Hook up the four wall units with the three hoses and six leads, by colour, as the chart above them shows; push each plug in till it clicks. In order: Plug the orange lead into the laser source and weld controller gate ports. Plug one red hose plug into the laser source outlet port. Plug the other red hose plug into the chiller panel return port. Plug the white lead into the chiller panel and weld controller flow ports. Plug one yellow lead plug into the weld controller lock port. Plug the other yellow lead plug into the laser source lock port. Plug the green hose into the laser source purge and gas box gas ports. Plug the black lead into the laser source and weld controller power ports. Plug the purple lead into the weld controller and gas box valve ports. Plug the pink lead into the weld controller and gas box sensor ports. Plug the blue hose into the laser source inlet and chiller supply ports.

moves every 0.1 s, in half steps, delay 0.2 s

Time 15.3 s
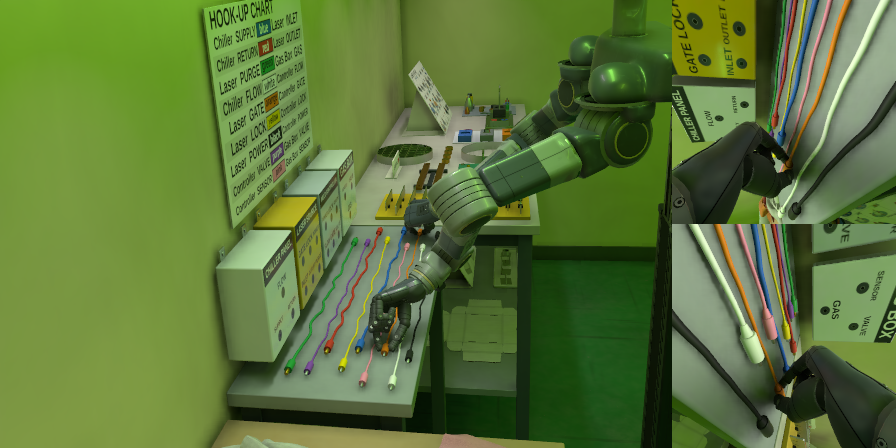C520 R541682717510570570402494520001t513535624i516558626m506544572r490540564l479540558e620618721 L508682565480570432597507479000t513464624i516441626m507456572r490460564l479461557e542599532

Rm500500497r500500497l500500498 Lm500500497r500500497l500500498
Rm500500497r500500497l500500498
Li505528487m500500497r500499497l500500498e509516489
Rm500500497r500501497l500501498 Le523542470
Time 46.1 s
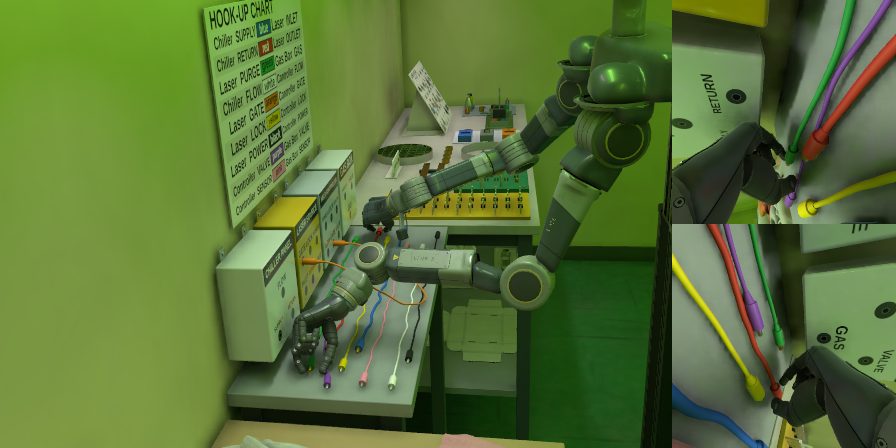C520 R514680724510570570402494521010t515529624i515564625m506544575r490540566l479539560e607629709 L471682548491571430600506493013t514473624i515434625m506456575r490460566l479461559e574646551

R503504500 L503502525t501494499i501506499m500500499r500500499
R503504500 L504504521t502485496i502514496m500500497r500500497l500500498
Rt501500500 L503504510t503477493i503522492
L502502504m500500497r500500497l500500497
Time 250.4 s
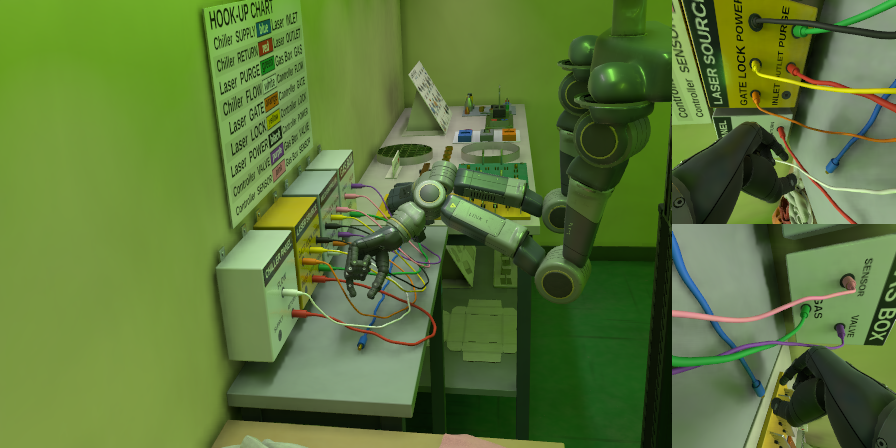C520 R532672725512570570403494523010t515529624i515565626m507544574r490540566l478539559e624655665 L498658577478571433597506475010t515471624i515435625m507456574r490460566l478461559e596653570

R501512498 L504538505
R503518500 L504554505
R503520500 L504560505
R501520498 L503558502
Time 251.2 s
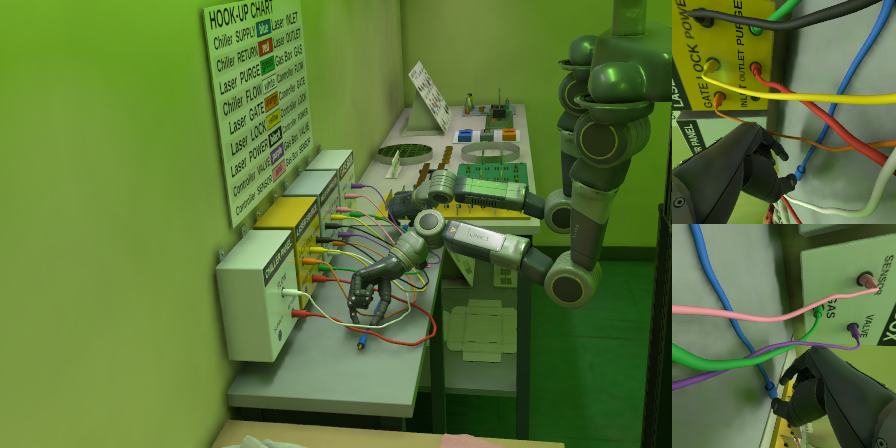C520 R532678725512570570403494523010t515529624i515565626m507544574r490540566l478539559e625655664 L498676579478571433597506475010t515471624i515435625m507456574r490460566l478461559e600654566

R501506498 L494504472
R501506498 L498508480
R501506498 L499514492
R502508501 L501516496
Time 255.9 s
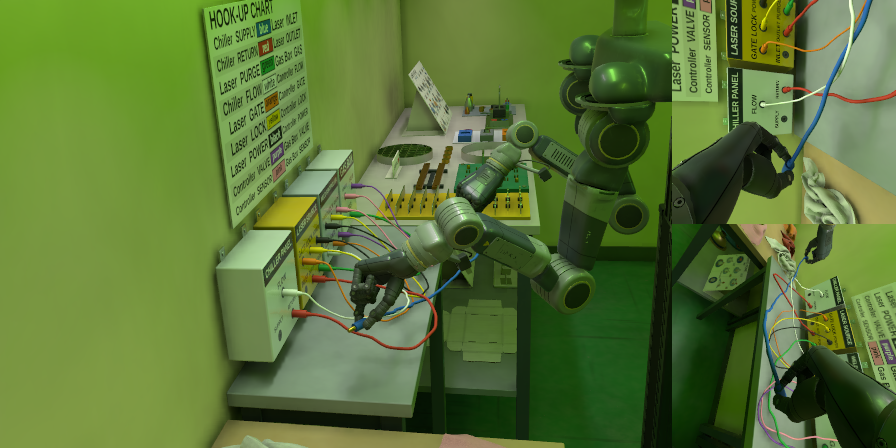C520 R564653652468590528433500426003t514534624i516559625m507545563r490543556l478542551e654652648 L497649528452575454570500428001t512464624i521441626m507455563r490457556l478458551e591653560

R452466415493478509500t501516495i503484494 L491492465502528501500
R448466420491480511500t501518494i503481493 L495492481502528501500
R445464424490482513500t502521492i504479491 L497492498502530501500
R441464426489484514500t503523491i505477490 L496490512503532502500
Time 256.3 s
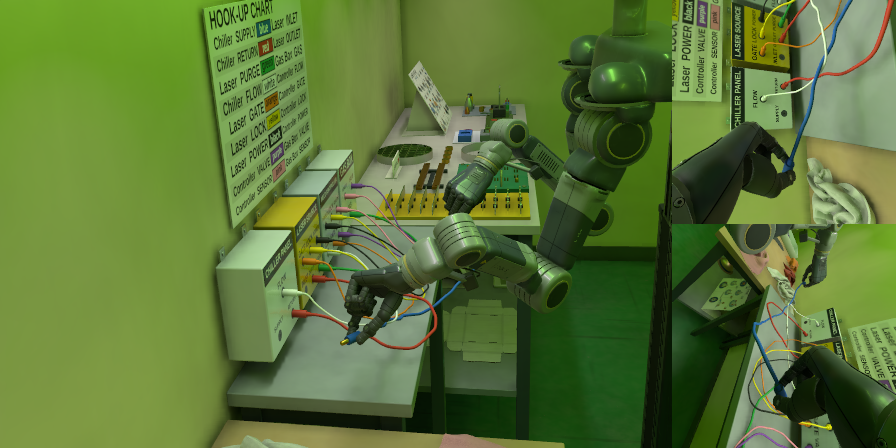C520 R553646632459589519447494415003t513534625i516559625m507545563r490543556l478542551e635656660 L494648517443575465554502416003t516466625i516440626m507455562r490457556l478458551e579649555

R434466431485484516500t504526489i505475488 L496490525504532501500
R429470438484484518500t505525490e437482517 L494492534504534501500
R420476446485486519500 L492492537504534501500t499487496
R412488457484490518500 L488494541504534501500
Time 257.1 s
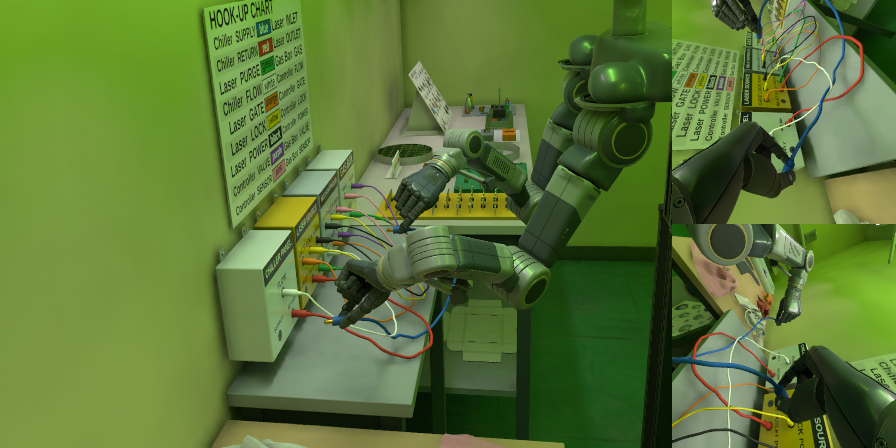C520 R519636603439579493471469410003t511534624i516558625m507545563r490543556l478542551e605649667 L489646528433574501507508401003t515466625i516440626m507455562r490457556l478458551e568642548

R410538511486498515500 L473508542504522501500
R419542510487498513500t508526490i505476489 L468514538503520500500
R429548506490500510500 L459522534503514500500
R441554505492500507500 L454528527503510500500
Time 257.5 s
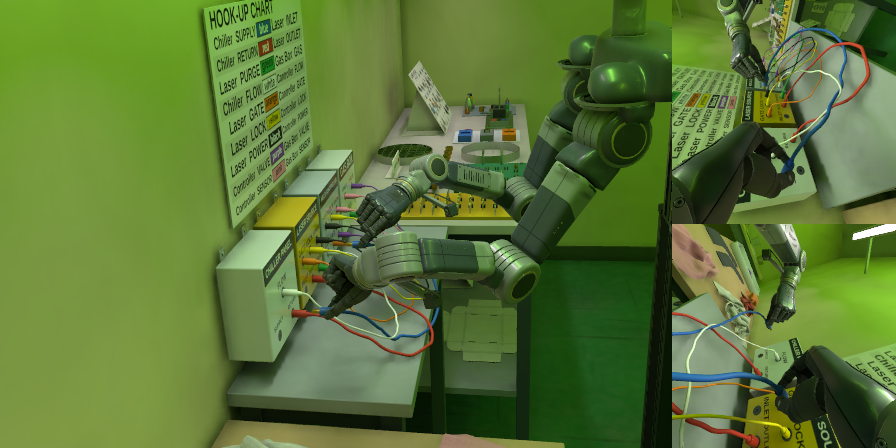C520 R498642601431570483478457413003t510534624i516558625m507545563r490543556l478542551e599646668 L483647538435574517488511401003t514466625i516440626m507455562r490457556l478458551e563638548

R455550506495500506500 L456530521501506498500t501486495i502516494
R471542505 L461526515501504498500t502483494i503519493m500500501
R486524505499502502500t506524491i504479491 L478514508t502481493i504521492
Rt505516495i502486495 Lt502478492i504523490
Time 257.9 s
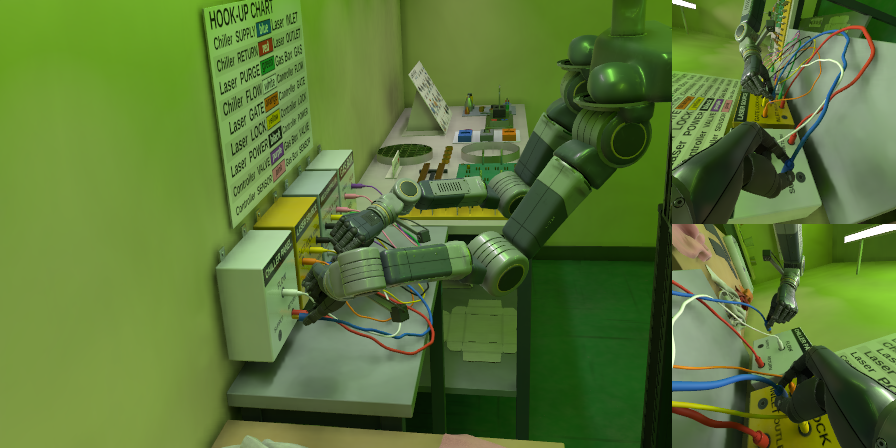C520 R484653601428565478481451415003t511534624i516558625m507545563r490543556l478542551e593643668 L472653545437574524479513403003t513466625i516441626m507455562r490457556l478458551e558633546

Rt505513496i502489496 L504498501t502480493i503521491
Lt503488497i499514495m500500499
Ri502488496 Lt505488497i498513495
Lt506487496
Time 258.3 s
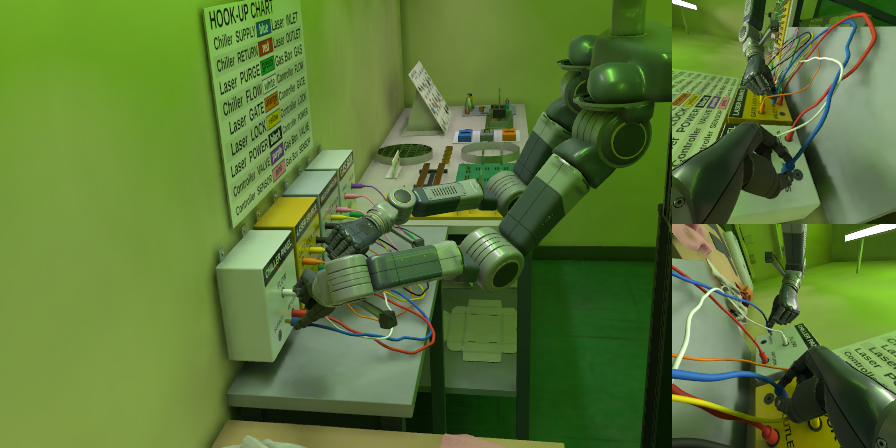C520 R482656601427565478481450415003t511534624i516558625m507545563r490543556l478542551e592643667 L469655546438574525478514403002t511465624i520442626m507455563r490457556l478458551e556631545

L503498502
R503498502 L505496504
hold
hold
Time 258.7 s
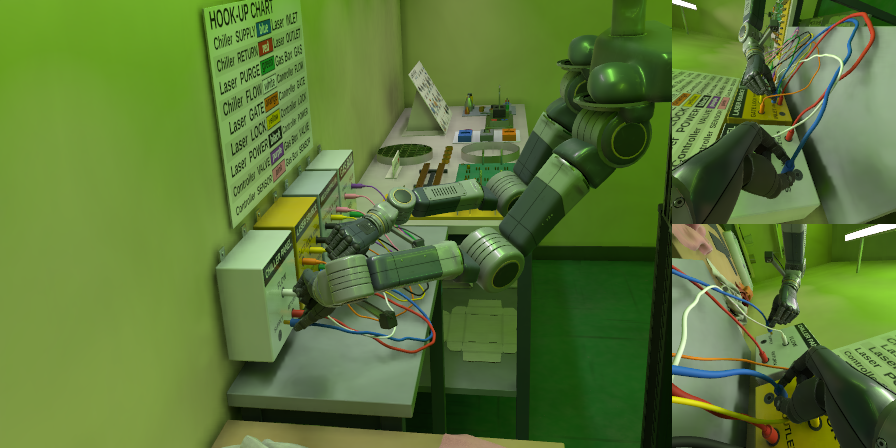C520 R482656601427565478481450415003t512534624i516559625m507545563r490543556l478542551e592643667 L469655546438574524479514403004t514467625i516442626m507455562r490457556l478458551e556631545

hold
hold
hold
hold
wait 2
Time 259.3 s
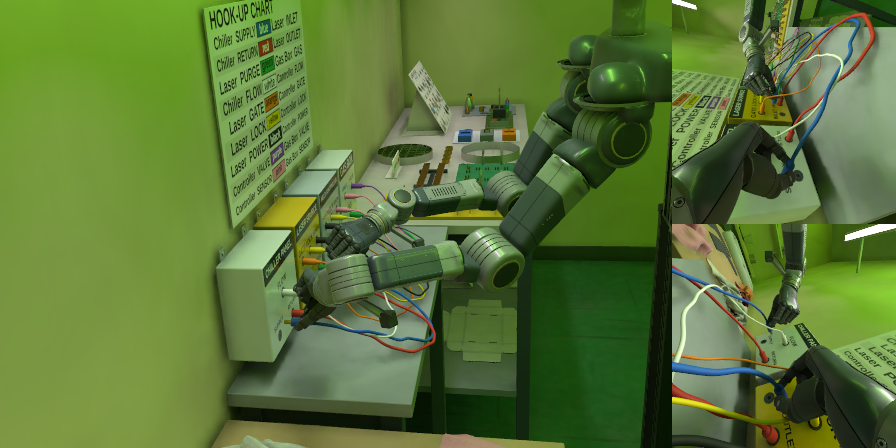C520 R482656601427565478481450415003t512534624i516559625m507545563r490543556l478542551e592643667 L470655546438574525479514403004t514467625i516442626m507455562r490457556l478458551e556631545

hold
hold
Lt501486496i502513496m500500501
hold
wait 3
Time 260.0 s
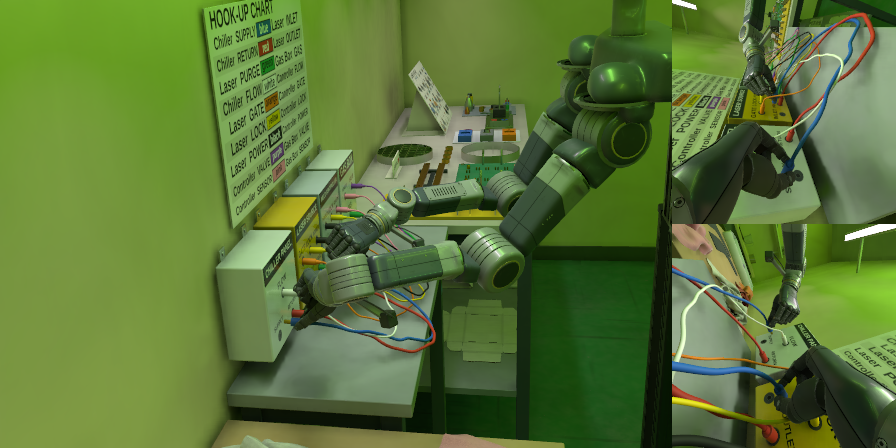C520 R482656601427565478481450415004t512534624i516559625m507545563r490543556l478542551e592643667 L470655546438574525479514403003t514466625i516441626m507455563r490457556l478458551e556631545

hold
hold
hold
hold
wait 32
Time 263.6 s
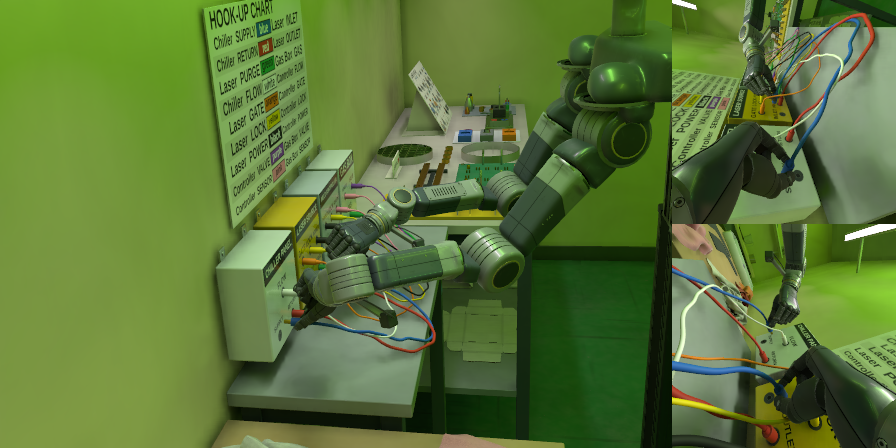C520 R482656601427565478481450415004t512534624i516559625m507545563r490543556l478542551e592643667 L470655546438574525479514403003t513466625i516441626m507455563r490457556l478458551e556631545

hold
R501508493497502498500 L502510504498502499500
R497520485496506495500 L499522507500506497500
R492524481498506493500 L498528509501506496500
R492524481501506493500 L498528509498506496500
R493520487499506494500 L495522509
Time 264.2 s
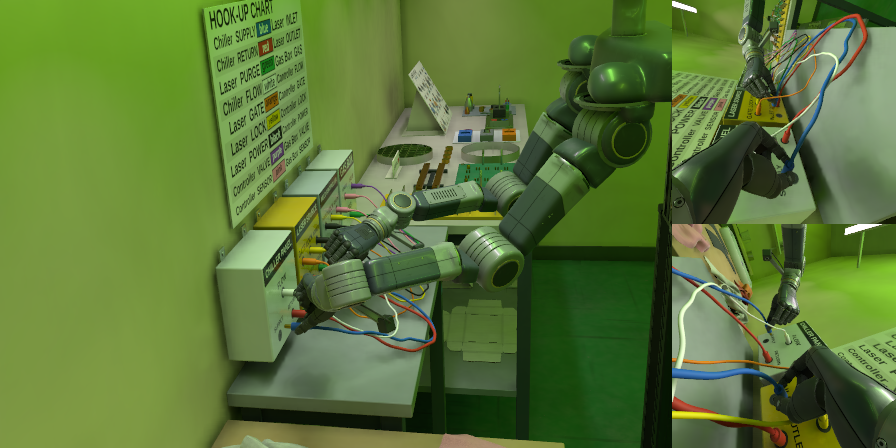C520 R481660599428567479477450417004t512534624i516559625m507545563r490543556l478542551e592642666 L469659547440575526476514404003t513466625i516441626m507455563r490457556l478458551e556631545

R492512494 L494512508498502499500
R496504499 L498504506
hold
hold
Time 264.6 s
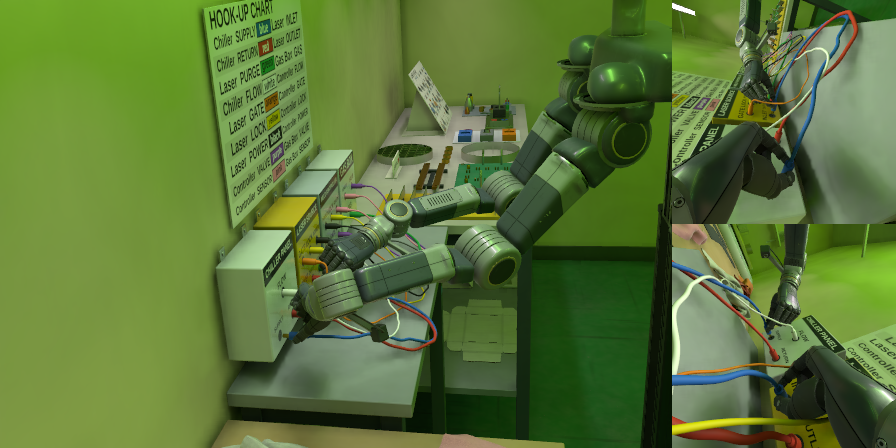C520 R479664597430569481473450418004t512534624i516559625m507545563r490543556l478542551e589641663 L468664548442577527474514404003t513466625i516441626m507455563r490457556l478458551e554629544

hold
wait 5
R503498500501500498500
hold
hold
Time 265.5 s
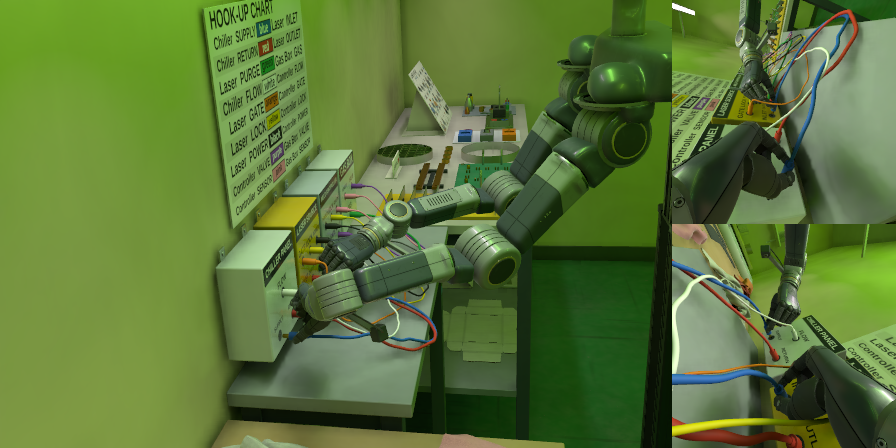C520 R479664596430569481473450418004t512533624i516559625m507545563r490543556l478542551e589641663 L468664548442577527474514404003t513466625i516441626m507455563r490457556l478458551e554629544

hold
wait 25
Li502515494
hold
hold
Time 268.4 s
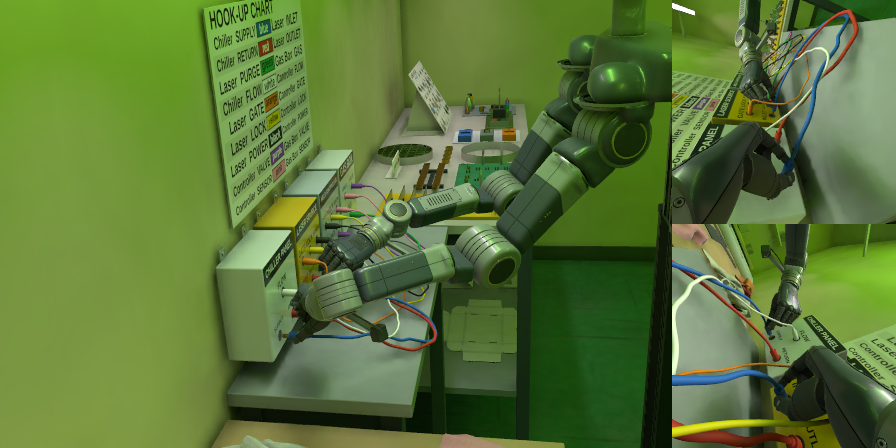C520 R479664596430569481473451417004t512533624i516559625m507545563r490543556l478542551e589641663 L468664548442577527474514404003t513466625i516441626m507455563r490457556l478458551e554629544

hold
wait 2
Li502513496
hold
hold
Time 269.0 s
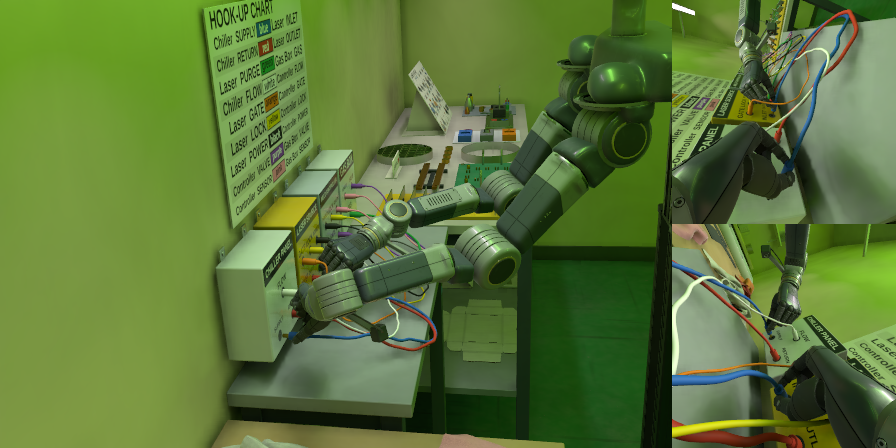C520 R479664596430569481473451417004t512533624i516559625m507545563r490543556l478542551e589641663 L468664548442577527474514404004t513467625i516442626m507455563r490457556l478458551e554629544

hold
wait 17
R500498503 L500496500
R496496505 L498496499
L498496499
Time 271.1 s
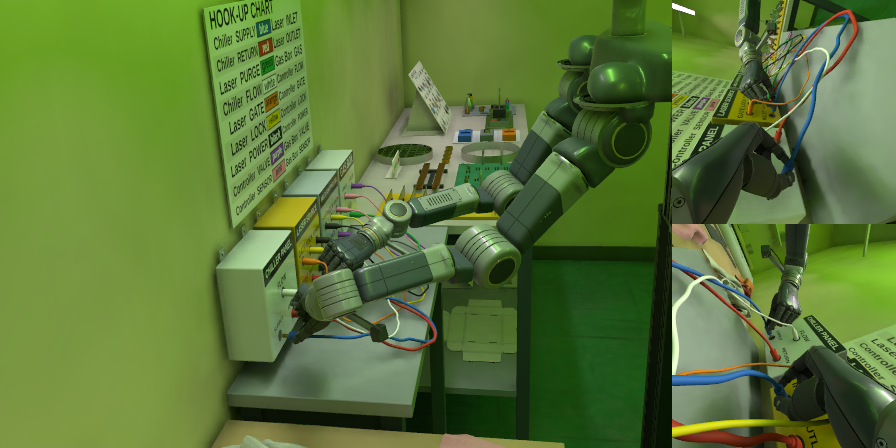C520 R479664596430569481473451417004t512533624i516559625m507545563r490543556l478542551e589641663 L468664548442577527474514404004t513467625i516441626m507455563r490457556l478458551e554629544

Rt504515496i502486496
Rt504517494i503484494
Rt504515496i502486495
R502498501t504518495i502484494
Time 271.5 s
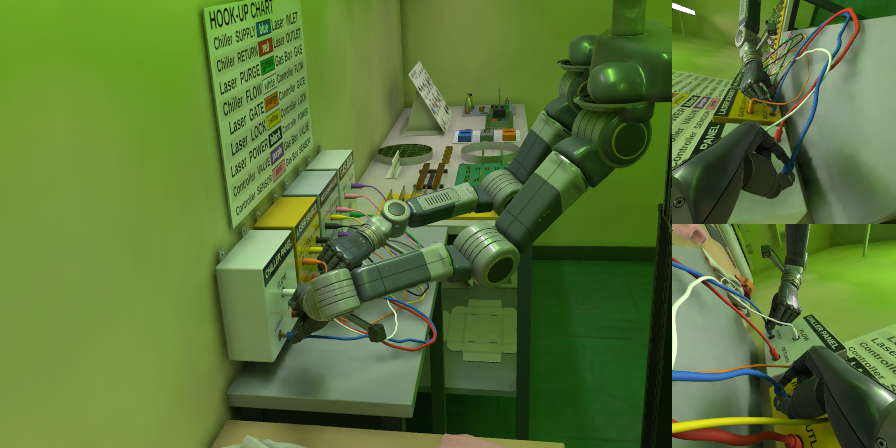C520 R478664597430569481473451417004t512533624i516559626m507545563r490543556l478542551e588640663 L467663548442577527474514404004t513467625i516441626m507455563r490457556l478458551e554628543

Rt504520493i502482492
Rt505523492i504479492
Rt504521493i503482493
Rt504514496i501488496
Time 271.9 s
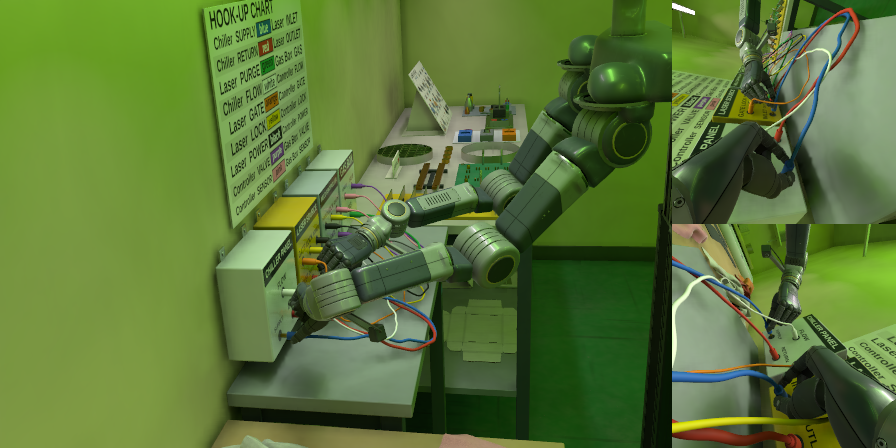C520 R478664597430569481473451417003t512533625i516558625m507545563r490543556l478542551e588640663 L467663548442577527474514404004t513467625i516441626m507455563r490457556l478458551e554628543

hold
hold
hold
hold
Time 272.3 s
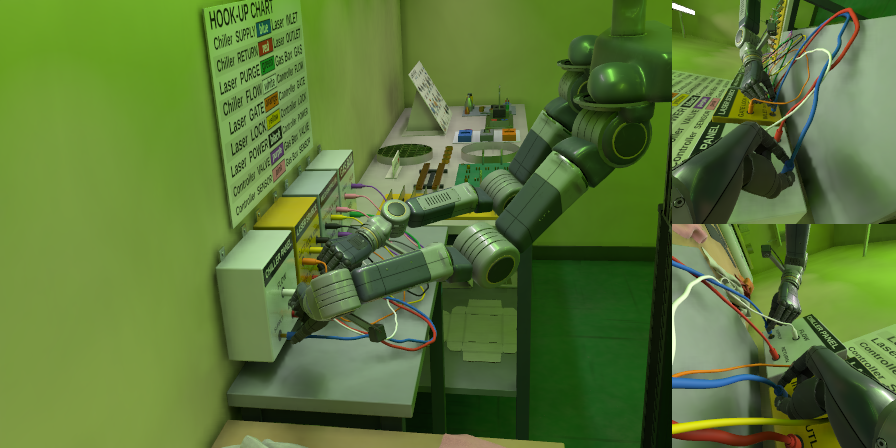C520 R478664597430569481473451417003t511534625i517558626m507545563r490543556l478542551e588640663 L467663548442577527474514404004t513467625i516441626m507455563r490457556l478458551e554628543

hold
hold
hold
Lt501486496i503514495
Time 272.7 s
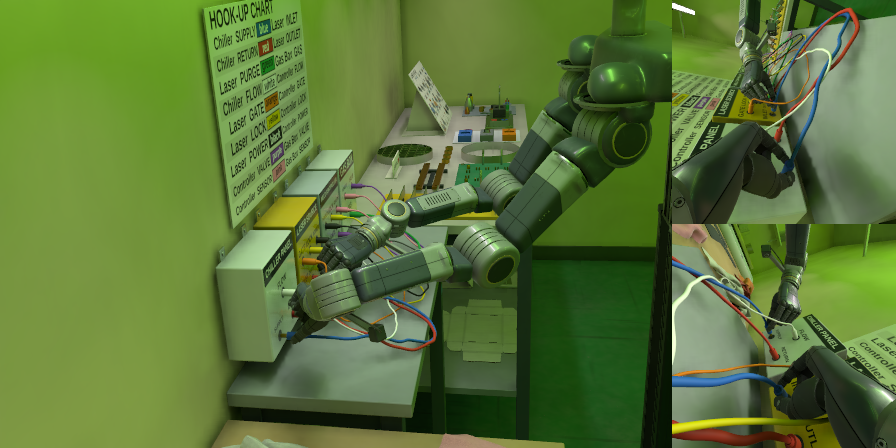C520 R478664597430569481473451417003t512533625i517558626m507545563r490543556l478542551e588640663 L467663548442577527474514404004t513467625i516441626m507455563r490457556l478458551e554628543

Rt504515495i501487495
hold
Rt504516495i502486495
hold
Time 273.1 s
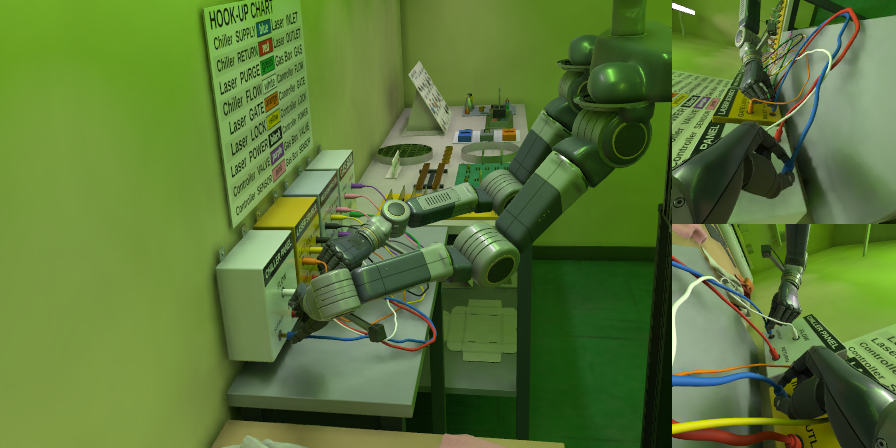C520 R478664597430569481473451417003t512533625i516558626m507545563r490543556l478542551e588640663 L467663548442577527474514404003t513467625i517441626m507455563r490457556l478458551e554628543

hold
hold
hold
hold
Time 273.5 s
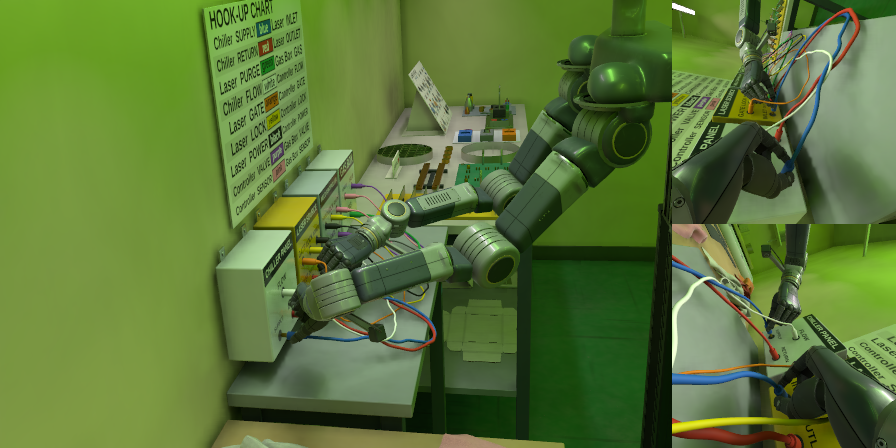C520 R478664597430569481473451417004t512533625i516558626m507545563r490543556l478542551e588640663 L467663548442577527474514404003t512467625i517442626m507455563r490457556l478458551e554628543

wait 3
Rt504515496i502487496 Lt503486496i501513495
hold
hold
Rt504516495i502485495
hold
Rt504515496i502486495
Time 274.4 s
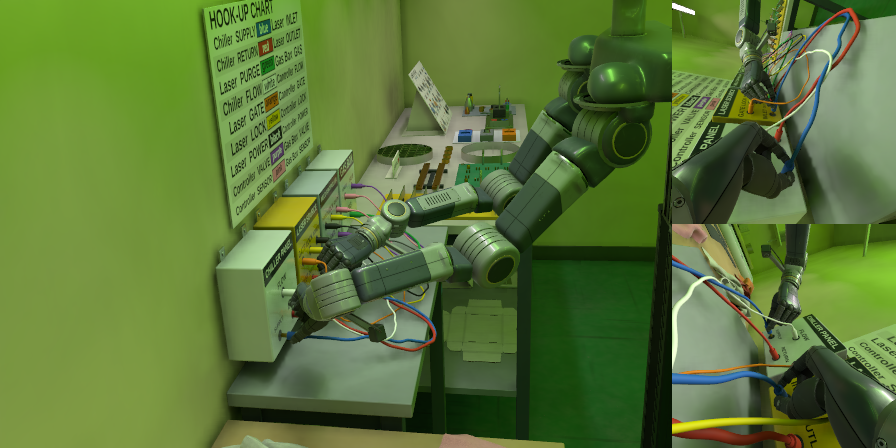C520 R478664597430569481473451417003t512533625i516559626m507545563r490543556l478542551e588640663 L467663548442577527474514404003t513467625i516441626m507455563r490457556l478458551e554628543

hold
hold
hold
hold
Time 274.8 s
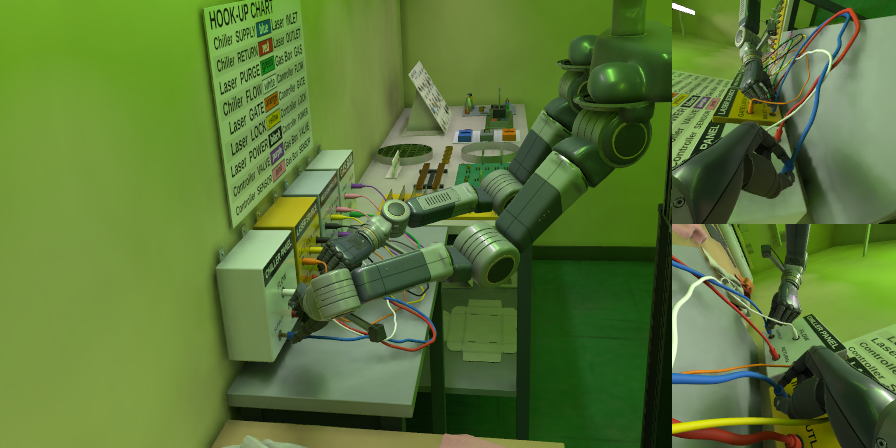C520 R478664597430569481473451417004t512533625i516558626m507545563r490543556l478542551e588640663 L467663548442577527474514404003t513467625i516441626m507455563r490457556l478458551e554628543

hold
hold
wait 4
Lt504486496
hold
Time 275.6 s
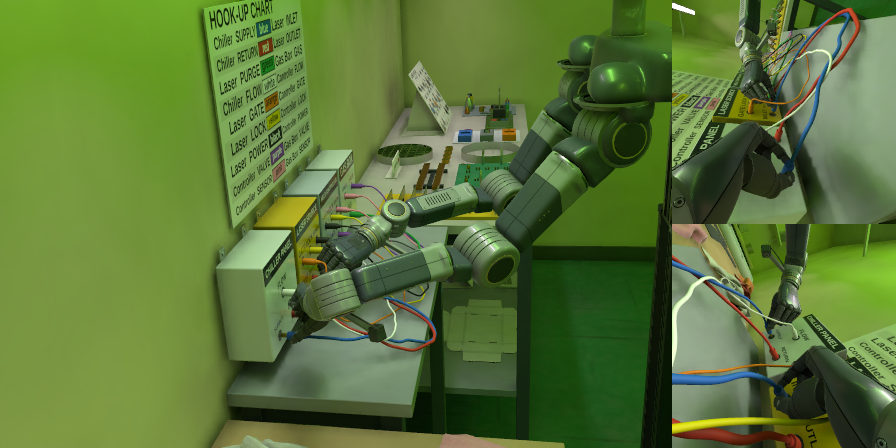C520 R478664597430569481473451417004t512533625i516558626m507545563r490543556l478542551e588640663 L467663548442577527474514404003t513467625i516441626m507455563r490457556l478458551e554628543

hold
hold
hold
hold
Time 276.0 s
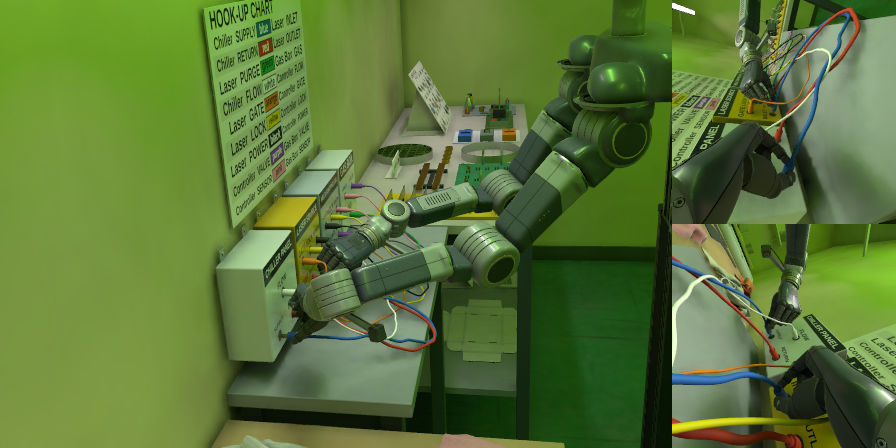C520 R478664597430569481473451417004t512533625i516558626m507545563r490543556l478542551e588640663 L467663548442577527474514404004t514467625i516441626m507455563r490457556l478458551e554628543

hold
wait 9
Lt501485496
hold
hold
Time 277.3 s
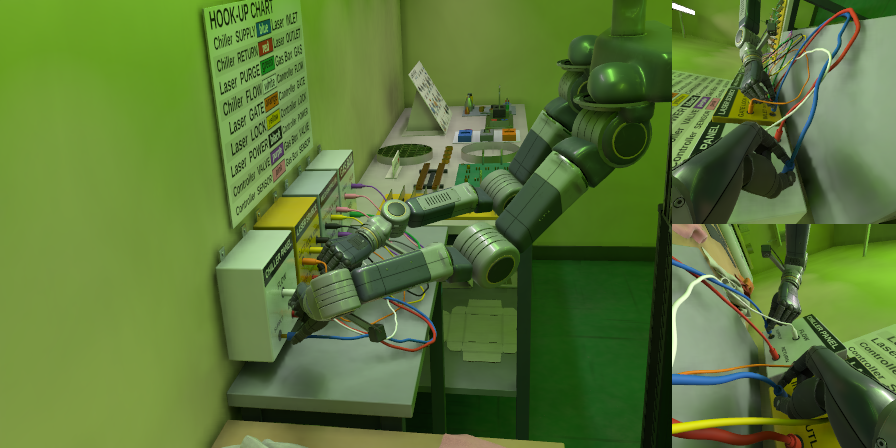C520 R478664597430569481473451417004t512533625i516558626m507545563r490543556l478542551e588640663 L467663548442577527474514404004t514467625i516441626m507455563r490457556l478458551e554628543

hold
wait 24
R503498502 L502498501
R502498504 L499498502
R499498504 L496498502
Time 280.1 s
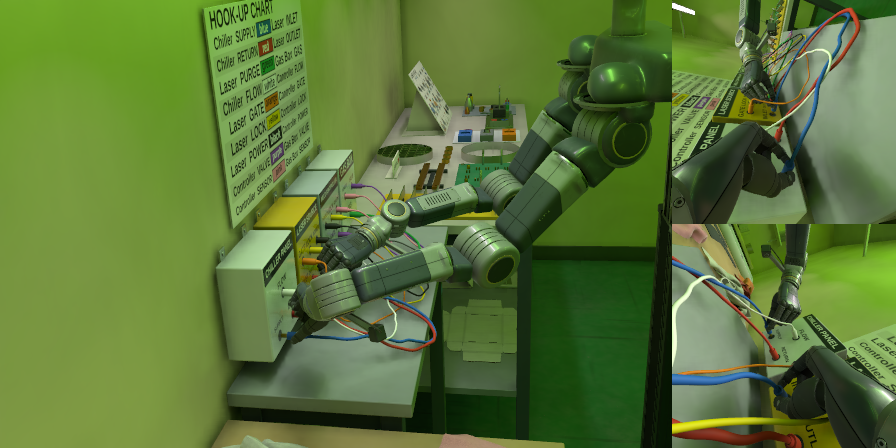C520 R478664597430569481473451417004t512533625i516558626m507545563r490543556l478542551e588640663 L467663548442577527474514404003t514466625i516441626m507455563r490457556l478458551e554628543

R495498504 L496498502
R494496505 L496498502
R494496505t504517495i502485495 L496498502
R495498506t504520494i502483494 Lt502485494i502514495
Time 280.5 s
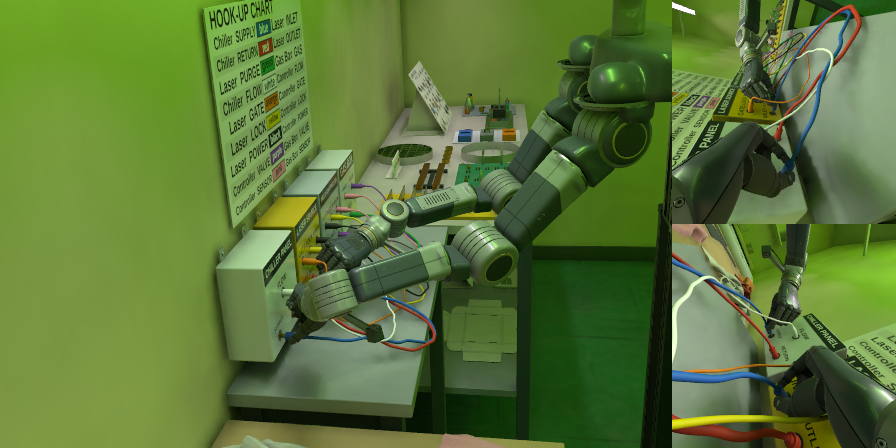C520 R477664597430569481473451417004t512533625i516558626m507545563r490543556l478542551e588640663 L466663548442577527474514404003t514466625i516441626m507455563r490457556l478458551e553627543

Rt505522492i503481492 Lt502482493i502517494
Rt505525491i504478491 Lt503480493i503519493
Rt505527490i504476489 Lt503478492i503522491
Rt506530488i505474488 Lt503476491i504525490
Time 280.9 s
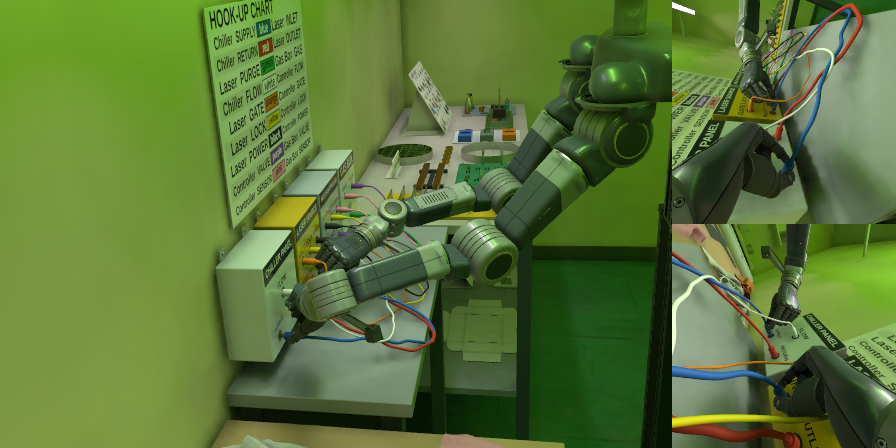C520 R476664597430569481474451417003t512533625i516558626m507545563r490543556l478542551e587639662 L465663548442577527474514404003t514466624i516441626m507455563r490457556l478458551e552626542

R496498505t506534485i506470484 L498498503t504470486i505530485
R490498503t507539481i506465480 L494498505t506464482i508536480
R484498505t508540480i507464479 L487500507t506463481i508537479
R480498510 L482500507
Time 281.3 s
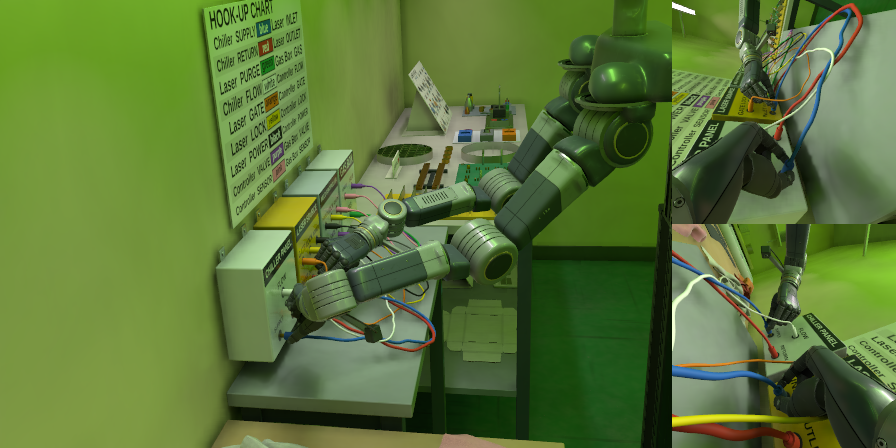C520 R476664597430569481474451417003t512534625i516557626m507545563r490543556l478542551e587639662 L465663548442577527474514404002t514465624i516441626m507455563r490457556l478458551e552626542

R479500511 L484500505t505463481
R476500514 L484502505
R474500518 L478502506
R468502521 L475502506
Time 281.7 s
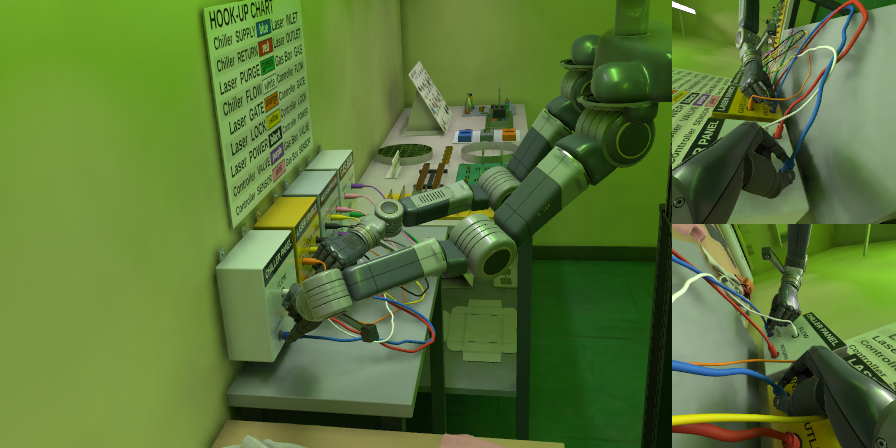C520 R475664597431569481474451417003t513534625i517557626m507545563r490543556l478542551e585638661 L464663549442577527474514404002t515465624i516441626m507455563r490457556l478458551e551623541

R464502523 L474504505
R462502526 L471504505
R459504527 L468506505
R458506528 L468506505
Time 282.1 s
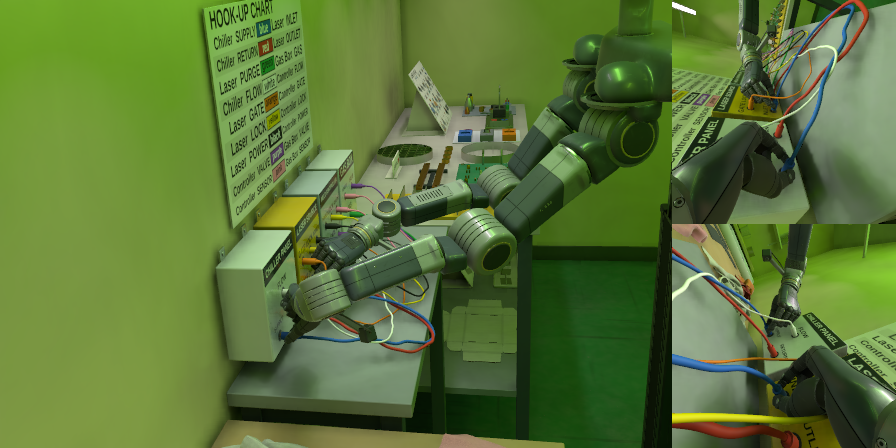C520 R474664598431569480475451417003t515534625i517557626m507545563r490543556l478542551e584637660 L463664549443577528473514405001t515464624i516441626m507455563r490457556l478458551e549620540

R462506529 L471506505
L472506506
R470504522500508497500 Lt503467483
hold
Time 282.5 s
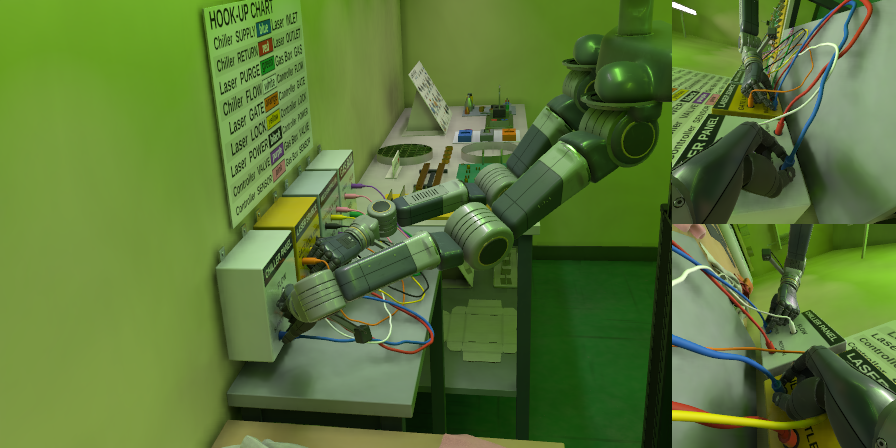C520 R472664599430568479476450417001t517537624i516561626m507545562r490543556l478542551e582635659 L461664549443577528473514405000t517462623i516438626m507455563r490457556l478458551e547617538

hold
hold
R479504517 L484506508
R487502510t503536481i507460478 L491504508t500475489i505532486
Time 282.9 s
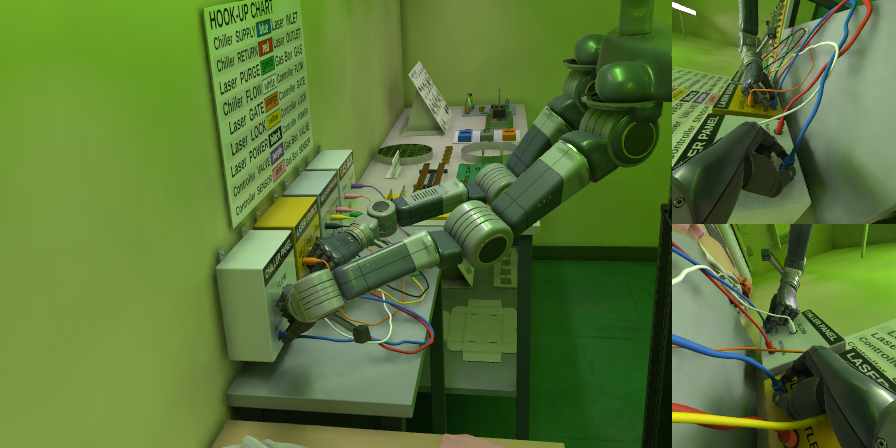C520 R472664599430569479476450417001t517537624i517561626m507545562r490543556l478542551e582635659 L461664549443577528473514405000t519461623i516438626m507455563r490457556l478458551e547616538

R495500504t502526488i505469486m500500502r500499502l500499501 L498502509t500491497i501512497
R504500498t500506497i501489495m499499507r500498505l501498505 L504500508t500501500i500499500
Rt499492500i499504499m499500507r500496507l500499506 L504500508t500501500i500497500
R504496501t499490500i499505499m499499510r500498507l501498507 L505498506t501502500i500496500
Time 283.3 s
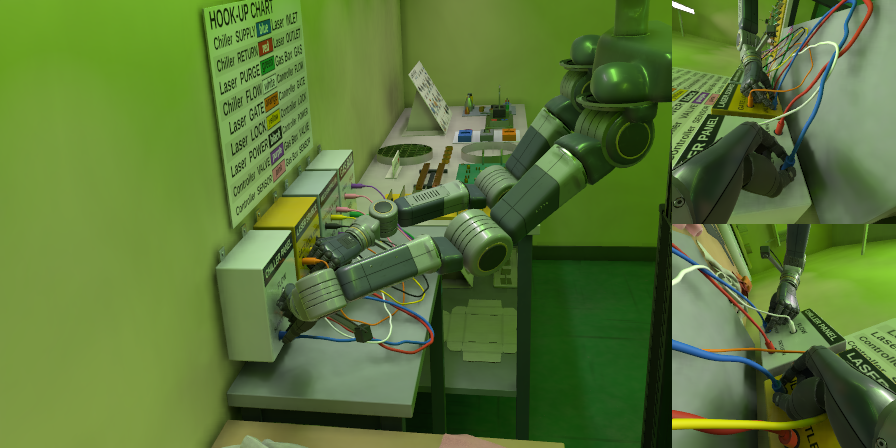C520 R472664599430569480474450418001t516537624i516561626m507545563r490543557l478541551e584637660 L461663549442577527474513404001t518463623i516438627m507455563r490457556l478458551e549621540

R519486502t499489500i499505499m500500508e505504519 L519490502t500502499i499495500
R536474500t500495500m500500507r500501503l501499503 L531482496t498506500i499496499m500501505r500502503l500502504
R553460500503500500500i500501500m500501505 L537472491t497506500i500499499m499501506r500502506l500501503
R561448499506500499500t501501501r500500501 L541464489i500501499m499500506r500501504l501502506e513520515
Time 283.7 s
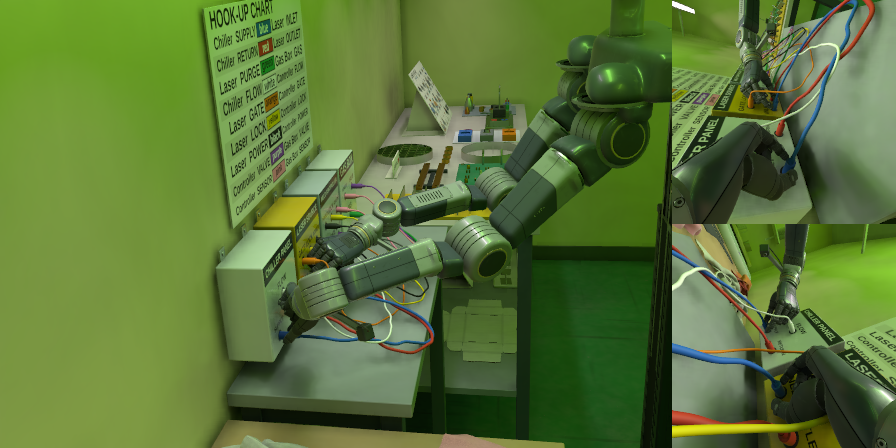C520 R474663599430569481473450418013t514527624i515567625m506543574r490540565l479539559e585638662 L463663549442577527474514404008t519467624i515433627m507455563r490457556l478458551e550624542

R564436499507502498500i500499501 L546456490500498500500m500499504r500500502l501500503
R563428503508502499500t500501500 L546448490499494502500m500499503r500500502l500500503
R561430509511504499500i500499500m500500498 L546442490499494502500m500500502l500500502
R562434515512506497500 L546440490499494502500m500500502r500500502
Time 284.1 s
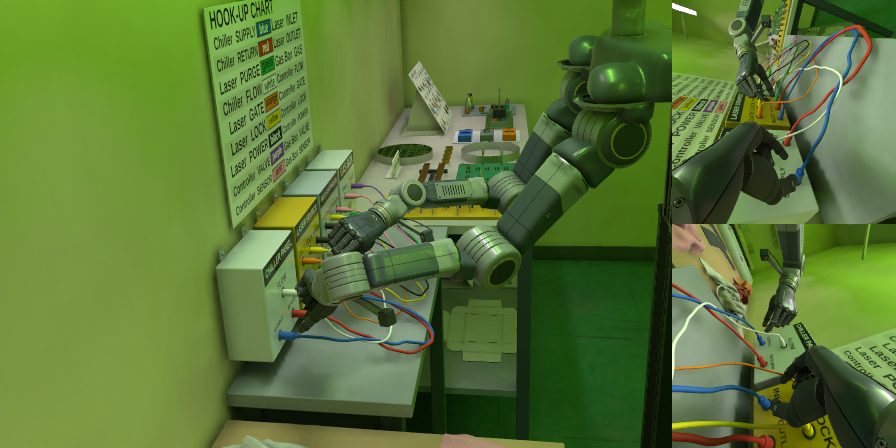C520 R487650599430570485472454416013t515527625i515567626m506544577r490540566l479539560e593643667 L472654546441577526476513404013t516473624i515433625m506455570r490459561l478460556e555630545

R564440525514506498500 L547440491498492503500t499500501r500500502
R565450533517506498500m500500498 L550444491496490502500m500500502r500500502l501500501
R567458537520506498500 L553450490495488504500r500500502e523520500
R567464541520506498500m500500499 L555456492495486504500m500501501e534526489
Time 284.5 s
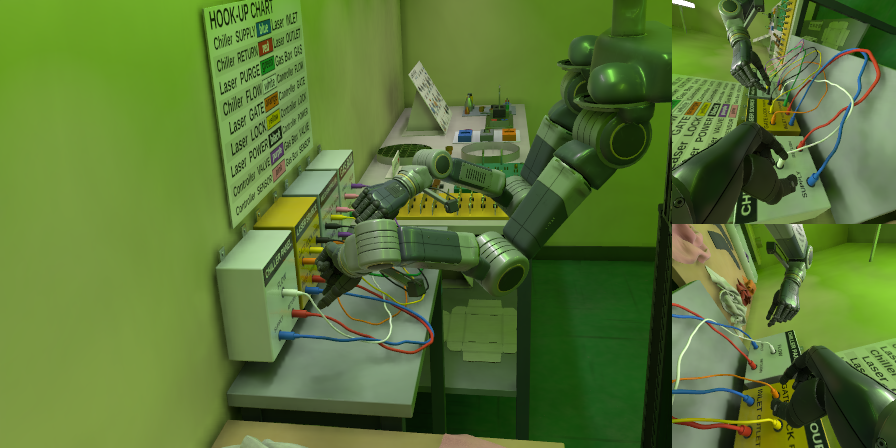C520 R501636603430571495468462413012t515527624i515566625m506544576r490540566l479539560e598646667 L482641543438576520481511402014t515473624i515433625m507455572r490459564l478460558e559635548

R564472545521506496500 L559462493494482505500m500501501r500501501l500501501e543532483
R563476546522506497500 L561470494492480507500r500501501e549534482
R562478548522506497500 L559476495492478507500e551532484
R560478547521506496500 L554478496495480506500e545526492
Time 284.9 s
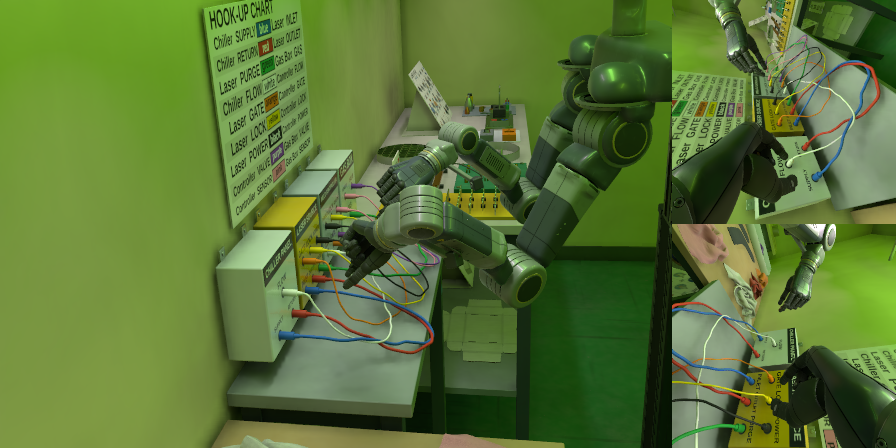C520 R515629613431572509464476410012t515527624i515566625m506544574r490540566l479539560e602648668 L494632541433574508494505400013t515473625i515433625m507456574r490460566l479461559e566640546

R552482540518506496500 L544482496496484505500
R540488531514504498500 L532488497495488504500
R522496517510502497500 L517494501
R508498506 L504498501
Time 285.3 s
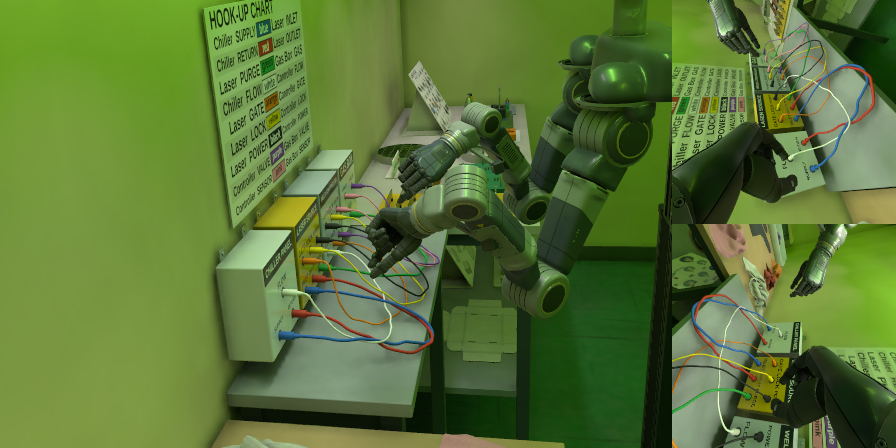C520 R526624623432570522459488410012t515527624i515566625m506544574r490540566l479539560e604648670 L505628539430571495508501400013t515473625i515433625m507457574r490460566l478461560e576646545

R503500500
hold
hold
hold
